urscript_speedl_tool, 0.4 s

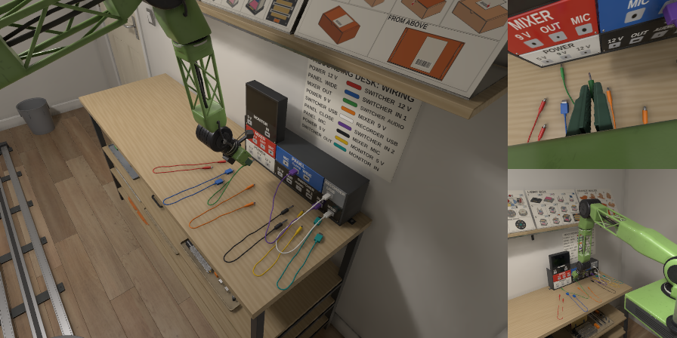R -11 756 932, 46 80 40, 66 0 -75, 7. Base. Camera 1676, 1 65 76, 100 -1 0

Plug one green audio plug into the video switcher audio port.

speedl(in_tool([0.050, 0.191, -0.112, -0.01, 0.00, 0.02]), a=5)
rq_move(255)
set_base([0.000, 0.000, 0.000])
